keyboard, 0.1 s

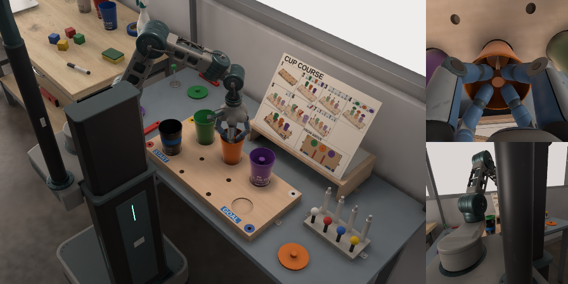R 69 1113 1238, 1 100 0, 17 0 99, 23, tips 0 -21 156, 21 0 156, 0 22 156, -21 0 156. Base. Camera 1226, 0 68 74, 100 0 0

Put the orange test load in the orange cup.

> r2 z6
